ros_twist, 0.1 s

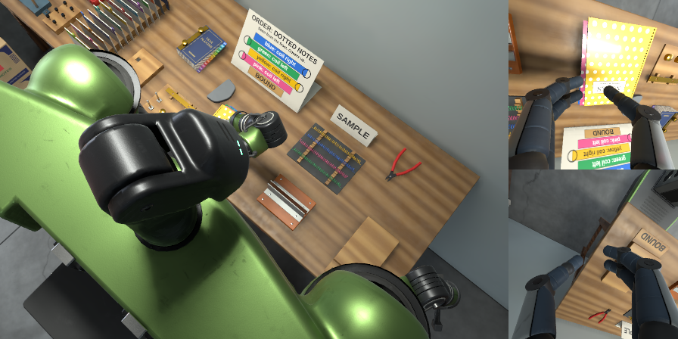R 352 -418 157, 0 0 -100, -57 82 -1, 29, tips 0 -24 145, 12 23 147, -12 23 147. L 389 270 139, -2 21 -98, -6 98 21, 29, tips 0 24 145, 12 -23 147, -12 -23 147. Base. Camera 14 -131 1336, 26 23 -94, 65 -76 -1

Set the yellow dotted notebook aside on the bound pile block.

right_twist: {linear: {x: 0.003, y: -0.008, z: -0.005}, angular: {x: 0.00, y: 0.00, z: 0.00}}
right_gripper: {position: 0.029}
right_thumb: {thumb_x: 0.000, thumb_y: 0.000, thumb_z: 0.000}
right_index: {index_x: 0.000, index_y: 0.000, index_z: 0.000}
right_middle: {middle_x: 0.000, middle_y: 0.000, middle_z: 0.000}
left_twist: {linear: {x: 0.001, y: -0.007, z: -0.025}, angular: {x: 0.00, y: 0.00, z: 0.00}}
left_gripper: {position: 0.030}
left_thumb: {thumb_x: 0.000, thumb_y: 0.000, thumb_z: 0.000}
left_index: {index_x: 0.000, index_y: 0.000, index_z: 0.000}
left_middle: {middle_x: 0.000, middle_y: 0.000, middle_z: 0.000}
cmd_vel: {linear: {x: 0.000, y: 0.000}, angular: {z: 0.00}}
